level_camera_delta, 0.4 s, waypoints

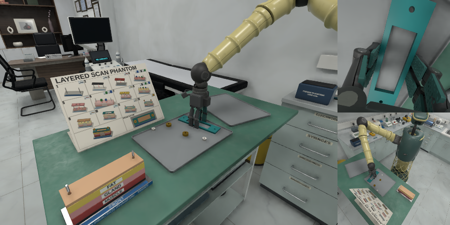R 131 409 727, 0 100 1, 65 -1 76, 55. Camera 431, -1 44 90, 100 2 0

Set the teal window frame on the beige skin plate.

R498479496500498500488
